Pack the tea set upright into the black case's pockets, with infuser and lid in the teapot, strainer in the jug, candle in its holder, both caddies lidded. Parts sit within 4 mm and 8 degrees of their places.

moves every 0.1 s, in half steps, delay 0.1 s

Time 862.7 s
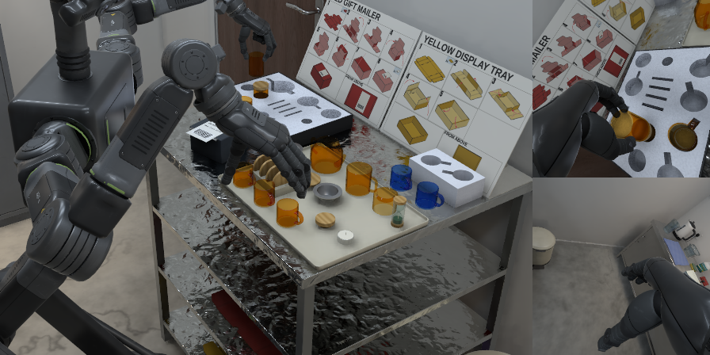C532 R499654495500600500599500487096t515488623i521606624m504606625r487607622l472604602e430661465 L491714764500600500400500509038t515481624i523428625m506428625r490457556l478458551e401676732

L471528579502496500500
L484558545
L493572518502498500500
L500564504t502486498i500506500
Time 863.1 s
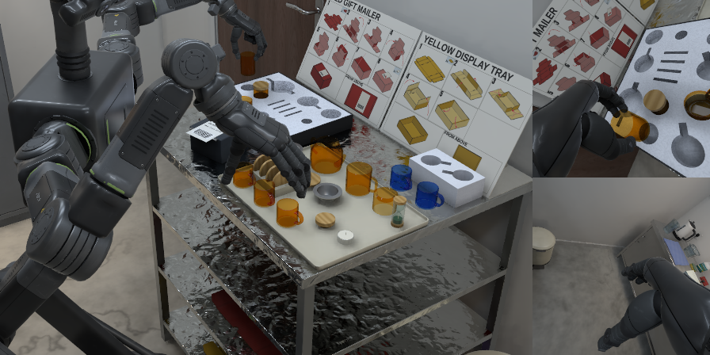C532 R499654495500600499599500487096t515488623i521606624m504606625r487607622l472604602e430661465 L487723775500600500400500508038t515481624i523428625m506428625r490457556l478458550e403677733

L500542498
hold
L500502498
hold
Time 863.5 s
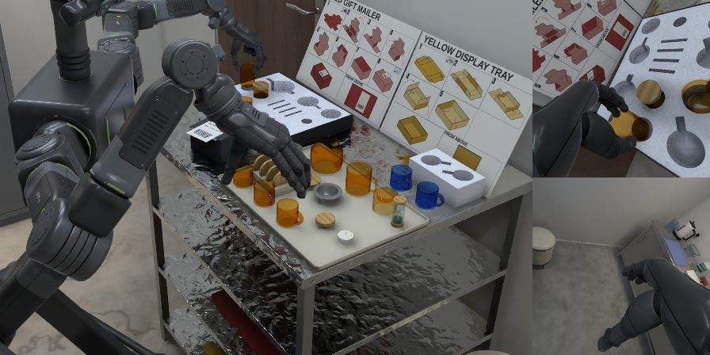C532 R499654495500600500599500487096t515488623i521606624m504606625r487607622l472604602e430661465 L486731776500600500400500507038t516480625i524427626m506427625r490457556l478458550e402678733

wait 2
L502496496
L504496494
L504496494
hold
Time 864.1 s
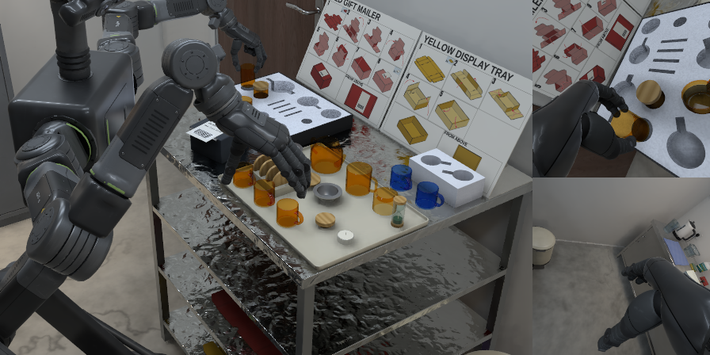C532 R499654495500600499599500487096t515488623i521606624m504606625r487607622l472604602e430661465 L487731775500600500400500507038t516480625i524427626m506427625r490457556l478458551e402678732

hold
L502502498496500502500
L502510498492500502500
L502518498494500502500
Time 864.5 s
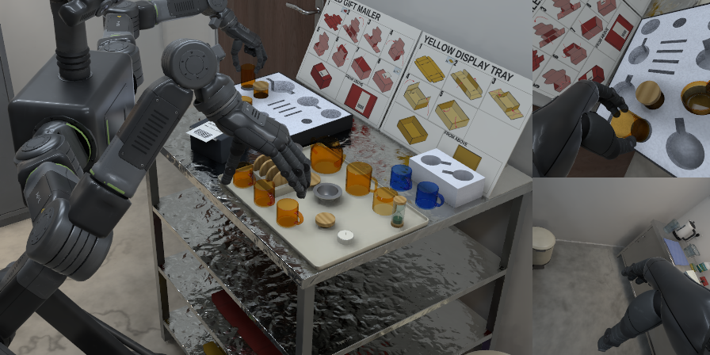C532 R499654495500600499599500487096t515488623i521606624m504606625r487607622l472604602e430661465 L487731775500600498400500507038t516480625i524427626m506427625r490457556l478458551e403678733

L502524498
L502524498
L500524498
L500524498
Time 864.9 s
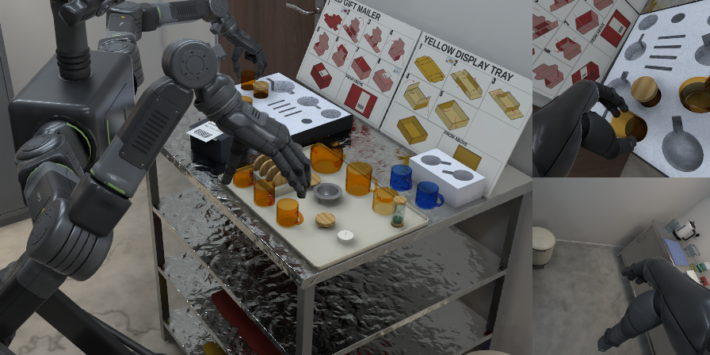C532 R499654495500600499599500487096t515488623i521606624m504606625r487607622l472604602e430661465 L487737775499600496400499507038t516480625i524427626m506427625r490457556l478458550e405679733

L502522496
L502512498
L500502498
hold
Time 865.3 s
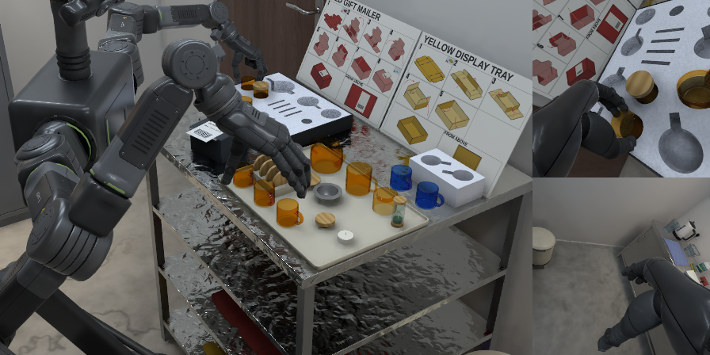C532 R499654495500600499599500487096t515488623i521606624m504606625r487607622l472604602e430661465 L487741775499600496400499507038t516480625i524427626m506427625r490457556l478458550e406679733

Lt500487497i499507498m500506499
Lt500490498i499505499m500505499
L502500498t500497500i500502500m500502500
Lt501500500i500499500m500500499
Lt501501500i500499500m500499500
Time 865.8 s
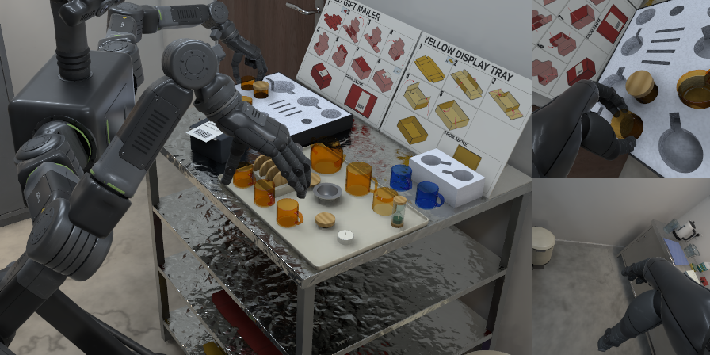C532 R499654495500600499599500487096t515488623i521606624m504606625r487607622l472604602e430661465 L487741775499600496400500507039t515482625i524427626m506427625r490457556l478458551e406680733

Lt500501500i500498500m500498500
Lt500502500i500497500m500497500
Lt500505500i500493500m500494500r500501501l500501501
L500494496t500507500i500492500m500493500r500501502l501503503
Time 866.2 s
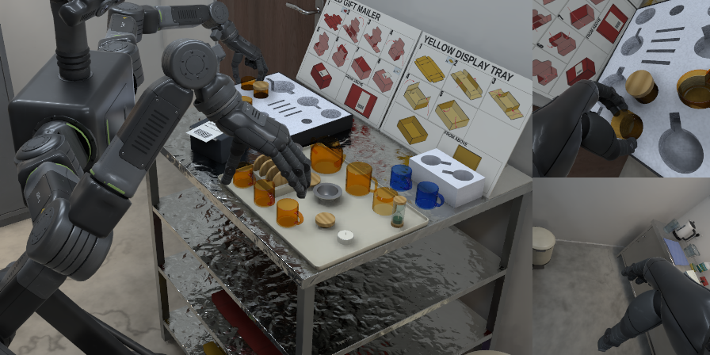C532 R499654495500600499599500487096t515488623i521606624m504606625r487607622l472604602e430661465 L487741775499600496400500507046t516484625i524423626m506423625r490457556l478458551e406680733

L500486496t500505500r500502506l500501504
L500468498r500501504l501502504
L502452494r500503504l500501505
L507434478m500499500r500501505l501501504e484496497
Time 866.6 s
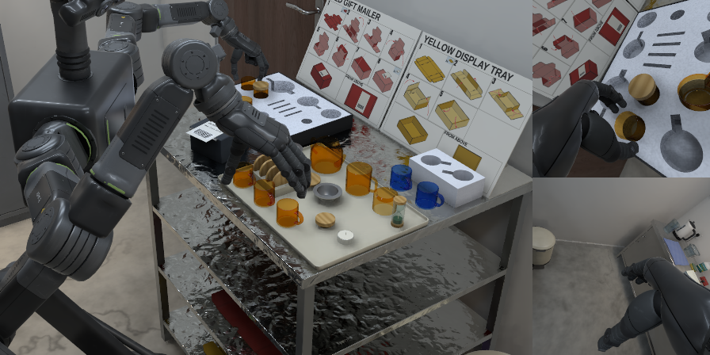C532 R499654495500600499599500487096t515488623i521606624m504606625r487607622l472604602e430661465 L487735775499600496400500507056t515489625i524418626m506418625r490459561l479461556e405679733

L512428456l500500503e478498497
L519448427
L526476405r500500502l500500501
L530494393
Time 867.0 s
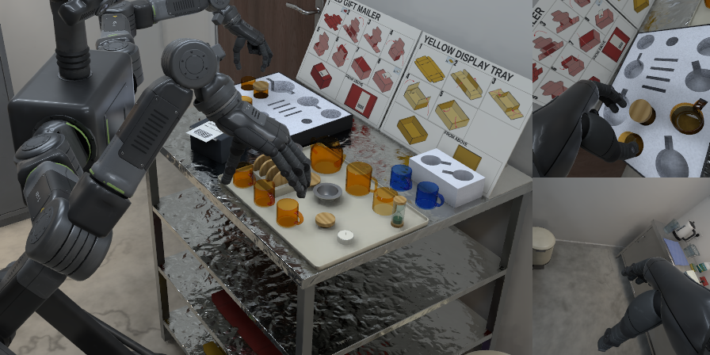C532 R499654495500600500599500487096t515488623i521606624m504606625r487607622l472604602e429660465 L491725761499600497400499507057t515489625i524417626m506418625r490460565l478461559e399677732

L530498393500500500500
L530498393
L530498393
L531498391500500500500
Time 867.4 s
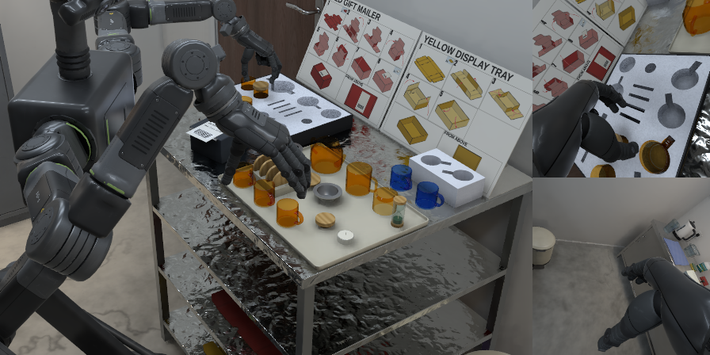C532 R499654495500600499599500487096t515488623i521606624m504606625r487607622l472604602e430660465 L497725739499600497400499507057t515489625i524417626m506418625r491460566l478461559e398675732

L528498393e518496503
L529498391e526504505
L530498393
L532496393
